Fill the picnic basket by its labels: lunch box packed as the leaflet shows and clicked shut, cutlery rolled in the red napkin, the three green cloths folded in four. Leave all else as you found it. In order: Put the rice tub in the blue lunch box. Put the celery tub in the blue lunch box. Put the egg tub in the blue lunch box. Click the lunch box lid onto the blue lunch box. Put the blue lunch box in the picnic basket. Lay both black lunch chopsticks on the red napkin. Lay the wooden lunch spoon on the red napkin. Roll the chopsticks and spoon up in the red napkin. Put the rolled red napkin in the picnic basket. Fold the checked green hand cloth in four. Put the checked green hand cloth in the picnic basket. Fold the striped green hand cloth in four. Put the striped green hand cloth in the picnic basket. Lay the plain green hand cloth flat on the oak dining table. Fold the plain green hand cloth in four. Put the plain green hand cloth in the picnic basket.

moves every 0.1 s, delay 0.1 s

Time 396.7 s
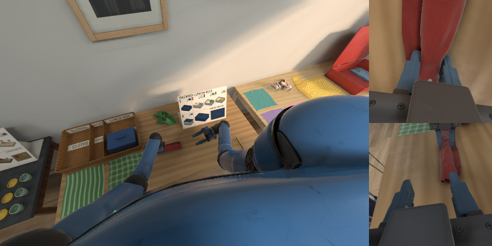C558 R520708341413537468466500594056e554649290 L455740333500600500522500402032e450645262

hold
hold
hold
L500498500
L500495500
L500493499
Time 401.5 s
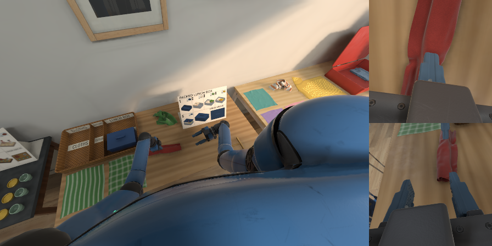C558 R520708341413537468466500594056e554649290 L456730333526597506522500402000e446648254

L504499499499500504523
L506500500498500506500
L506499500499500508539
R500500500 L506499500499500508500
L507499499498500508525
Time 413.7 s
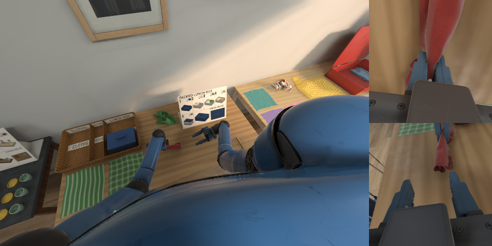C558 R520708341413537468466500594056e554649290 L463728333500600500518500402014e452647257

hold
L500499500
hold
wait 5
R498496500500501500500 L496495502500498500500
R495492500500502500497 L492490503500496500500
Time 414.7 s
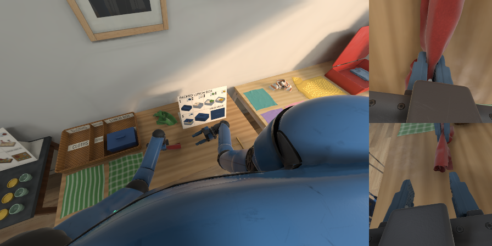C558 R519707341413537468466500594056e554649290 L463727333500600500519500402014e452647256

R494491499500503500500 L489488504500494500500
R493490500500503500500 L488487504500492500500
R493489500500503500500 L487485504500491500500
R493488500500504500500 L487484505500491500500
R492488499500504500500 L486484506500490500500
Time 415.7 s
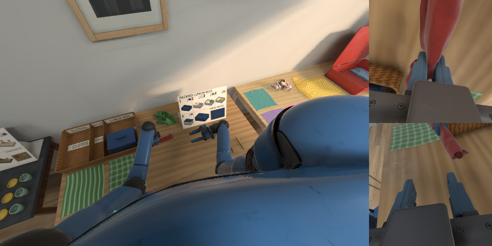C558 R512696341410538480478500598049e551652277 L449712338500600500548500412014e448647259

R494490499500503501500 L489488505500493500500
R494491500500502500497 L490489505500494500500
R494492500500502500500 L490489505500494500500
R495493499500502500496 L489490506500493500500
R494492499500502500500 L488490507500491500500
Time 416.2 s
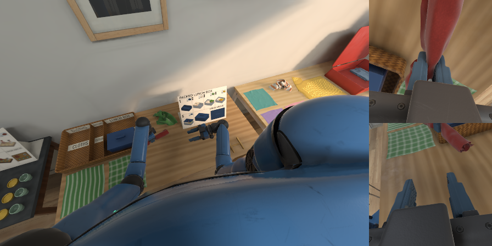C558 R508691341409538485483500599049e550652273 L443706341501600500560499420014e446646261

R493491500500503500500 L487489508500489501500
R493490499500503500500 L485487510500488501500
R493489499500503501500 L483487510500487500500
R492489499500503501500 L483486511500486500500
R491489499500504500496 L482485512500485500500
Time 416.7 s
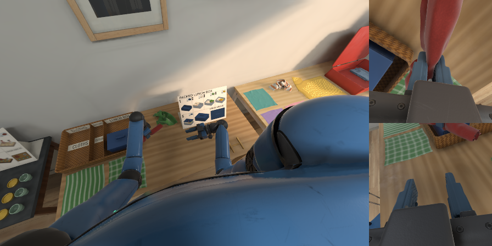C558 R505686340408537489488500599045e549652268 L435699346500600500575500434014e443643266

R491488499500504500500 L481484513500484500500
R491487499500504500495 L481485512500484500500
R491488499500504500500 L481485512500485500500
R491488499500503500500 L481485512500485501500
R492488499500503501500 L483486511500485501500
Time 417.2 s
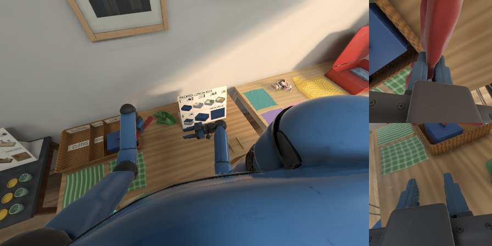C558 R499678340408538497496500600040e548652262 L423690353501600500593499462014e438637276

R493489499500503501500 L484486510500486500500
R493490499500503500497 L485487510500488500500
R493491499500503500500 L486489509500489500500
R494492499500503500500 L488491508500490500500
R496493499500502500500 L490491507500492500500
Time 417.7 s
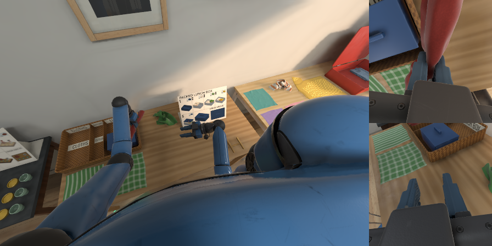C558 R495673339407538502502500600037e548652258 L415684359500600499599500486014e433632282

R497495500 L491492507500494500500
R497496500500501501500 L491493507500494500500
R497495499500502501500 L492493507500494500500
R497495499500502500497 L492493507501493500500
R497495499500502500500 L491493507501491501500
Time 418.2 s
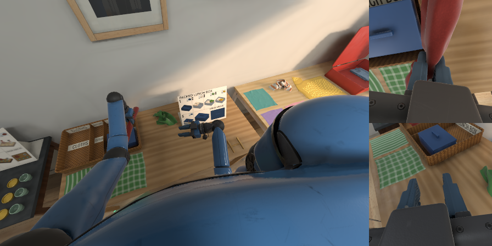C558 R493670339407537505505500600037e548652256 L410680363501600499600499499014e431628286

R497495499500502500500 L491492508500491500500
R496495499500502500500 L491492508500491500500
R496495499500503500500 L490492509500490500500
R497496499500503500500 L490492508500490500500
R497495499500502500500 L490492508500491500500
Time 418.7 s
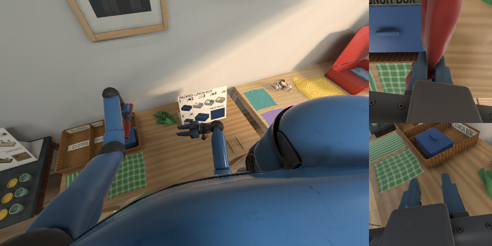C558 R491668339408538509510500599034e549652253 L405676368500600500598500518014e427622292

R497495499500502500500 L491493508500492500500
R497496499500502500500 L492493507500492500500
R498496499500502500497 L493493506500493500500
R498497499 L494494505500495500500
L496496503500497501500
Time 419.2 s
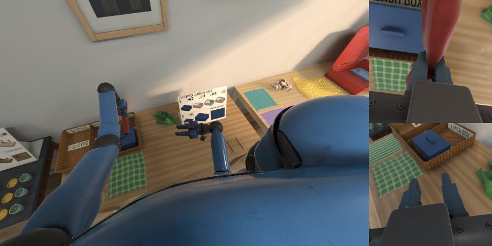C558 R490665338408538513514500599034e549652252 L400672372501600500595499532014e424616296

R500499500 L498499501
hold
hold
hold
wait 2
B500502500
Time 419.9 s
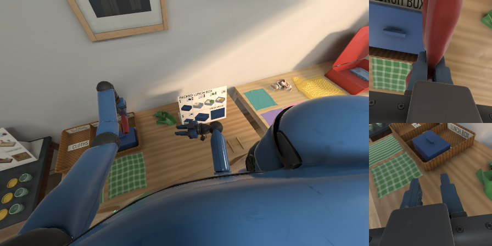C558 R489665338408538513514500599031e549652252 L399672372500600500594500534014e424615296

B501509500
B501519499
B502529499
B502538499
B503545499
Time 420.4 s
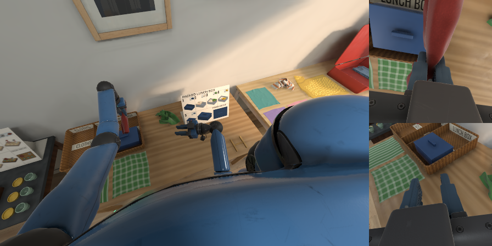C559 R489665338408537513514500599031e548652251 L399671372499600499594501534014e423615296

B503552498
L499500499500500499500 B504556498
B504558498
B504559498
B504558498
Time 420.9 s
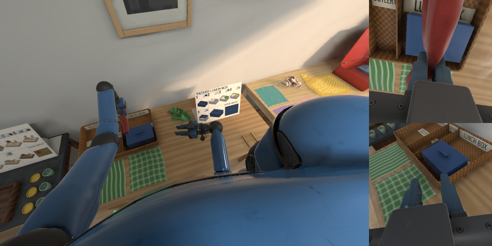C558 R489665338408538513514500599031e549652252 L399672372501600499594500534014e424615296

L500499500 B504556499
B503552499
B503546498
B503538499
B502530499
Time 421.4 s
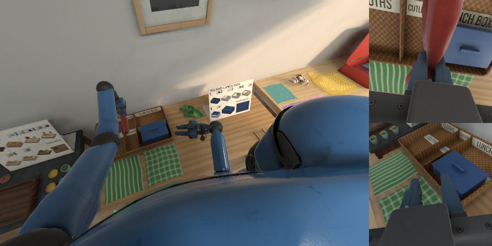C558 R490665339408538513514500599031e553652253 L400672372501600500594499534014e428615298

B501521499
B500511500
hold
hold
hold
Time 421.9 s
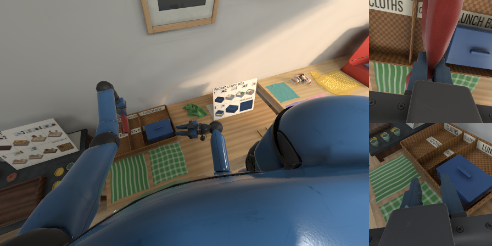C558 R490665339408538513514500599031e550652252 L399671372501600499594500534014e424615297

hold
hold
hold
hold
hold
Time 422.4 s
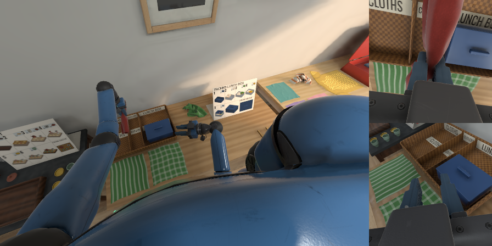C558 R490665338408538513514500599031e550652252 L399672372501600499594500534014e425615297

hold
R501501500 L501501500
R500505500e500506500 L500505500e500505500
R499511500e500512500 L500511500e500512500
R499517500e500518500 L500516500e500518500
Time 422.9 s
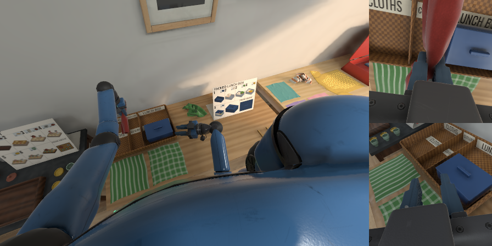C558 R489665339408538513514500599031e549651252 L399672372500600499594500534014e424614297

R500521500e500520500 L500521500e500520500
R501525500e500520499 L500525500e500521500
R501525500e500520499 L500524500e500520500
R500521499e500520499 L500521500e500520500
R500519499e500520500 L500519500e500520500
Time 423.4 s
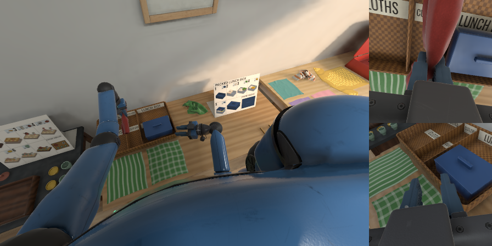C558 R489667338408538513514500599031e549652251 L399673372501600499594500534014e424615296

R500520500e500520500 L500519499e500521500
R500518500e500520500 L500518499e500520500
R500518500e500520500 L500519500e500520500
R500520500e500520500 L500519500e500520500
R500520500e500520500 L500519500e500520500
